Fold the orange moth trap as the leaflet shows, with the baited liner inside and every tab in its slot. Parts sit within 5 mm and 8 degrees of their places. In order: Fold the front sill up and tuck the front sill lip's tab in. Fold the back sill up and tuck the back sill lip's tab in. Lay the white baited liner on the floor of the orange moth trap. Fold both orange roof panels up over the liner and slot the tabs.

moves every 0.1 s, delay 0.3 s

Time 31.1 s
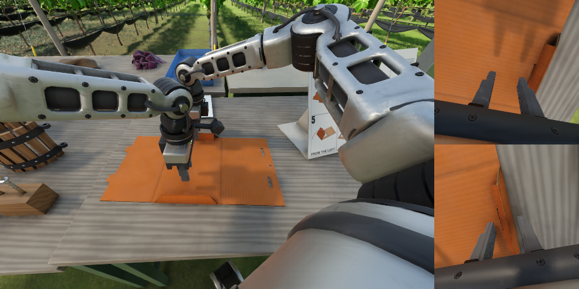C544 R482592359500600500503500600036e545515332 L479588315500600500500500400036e429508267 E467544

R496496524504511507500 L475501508499483499500
R497498526504511507503 L475501508499483499500
R497499527504511508500 L474501508499482499500
R496499527505511508500 L475500508499482499500
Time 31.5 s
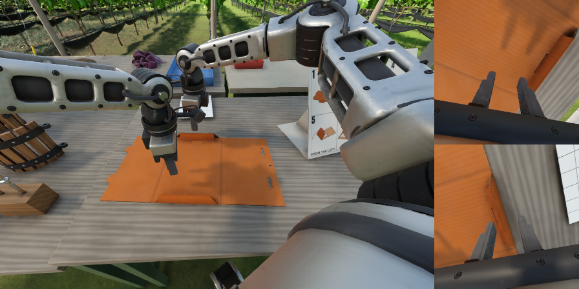C544 R481586366494600504513497599036e546514332 L468587318502600499526498403036e424509265 E467544

R496498527505512508500 L475500508499482500500
R496498527504511508500 L475501508499483500503
R497498528504511507500 L474501509499483499500
R496498527505511507500e495503501 L475500509499482499500
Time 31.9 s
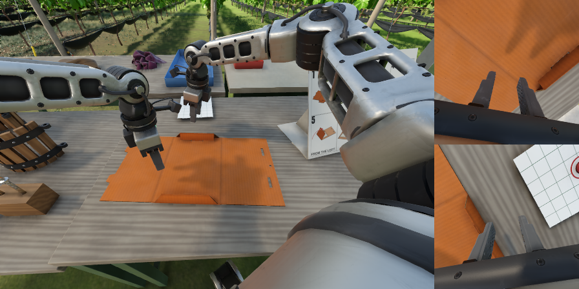C544 R479585377484598512530493595039e547516333 L457587322504600498551496414036e420510263 E467544

R496498527505511508500e495502500 L475500508499482499500e496500498
R497498527504512508503 L475500508499483500500e497501498
R497498527504512508500 L475500509500483500500
R496497527505511508500 L475502508499483499500
